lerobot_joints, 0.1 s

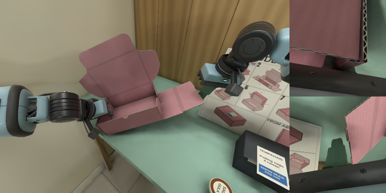R joints 147 47 -103 102 98 -73 55, 578 -211 142, 30 16 -94, -2 99 17, 0. L joints 130 48 -107 115 53 -49 93, 597 156 27, 61 -29 -74, -2 92 -38, 9. Torso joints 315. Base. Head 0 38. Camera 229 -1 408, 79 0 -62, 0 -100 0
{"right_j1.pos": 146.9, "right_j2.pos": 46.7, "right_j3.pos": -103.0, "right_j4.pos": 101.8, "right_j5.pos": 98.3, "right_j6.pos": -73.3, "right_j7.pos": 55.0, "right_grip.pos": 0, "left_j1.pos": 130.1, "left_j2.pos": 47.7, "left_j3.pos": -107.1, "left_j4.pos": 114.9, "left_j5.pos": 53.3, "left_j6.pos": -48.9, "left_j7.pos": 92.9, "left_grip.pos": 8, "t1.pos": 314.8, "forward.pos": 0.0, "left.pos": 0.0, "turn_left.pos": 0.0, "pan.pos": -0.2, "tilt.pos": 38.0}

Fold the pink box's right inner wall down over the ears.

{"right_j1.pos": 146.4, "right_j2.pos": 46.7, "right_j3.pos": -103.1, "right_j4.pos": 102.1, "right_j5.pos": 97.7, "right_j6.pos": -72.8, "right_j7.pos": 55.5, "right_grip.pos": 0, "left_j1.pos": 130.1, "left_j2.pos": 47.8, "left_j3.pos": -107.1, "left_j4.pos": 114.9, "left_j5.pos": 53.2, "left_j6.pos": -48.8, "left_j7.pos": 92.9, "left_grip.pos": 0, "t1.pos": 314.9, "forward.pos": 0.1, "left.pos": 0.0, "turn_left.pos": 0.0, "pan.pos": -0.2, "tilt.pos": 38.0}
